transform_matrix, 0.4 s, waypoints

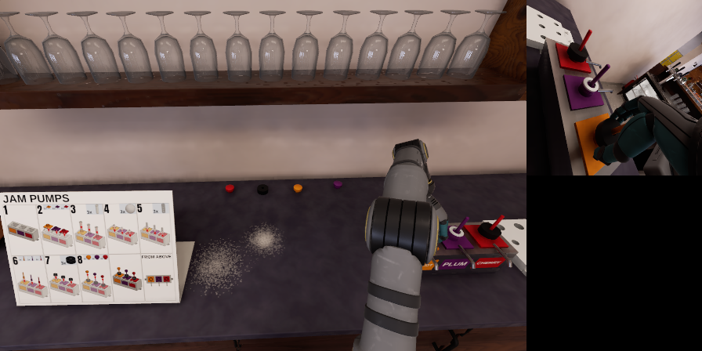R 423 -289 142, 0 0 -100, -86 -51 0, 49, tips 13 8 105, 18 70 105, 3 70 106. Base. Camera 26 155 662, 78 -3 -63, -4 -100 0
matrix: 0.507 -0.862 0.001 0.423 -0.862 -0.507 0.001 -0.289 0.000 -0.001 -1.000 0.142; gripper: 0.049; thumb: 0.013 0.008 0.105; index: 0.018 0.070 0.105; middle: 0.003 0.070 0.106
base: 0.000 0.000 0.000

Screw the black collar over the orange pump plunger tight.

matrix: 0.996 -0.092 -0.001 0.424 -0.092 -0.996 0.003 -0.287 -0.001 -0.003 -1.000 0.143; thumb: 0.012 0.008 0.105; index: 0.018 0.071 0.105; middle: 0.004 0.070 0.106
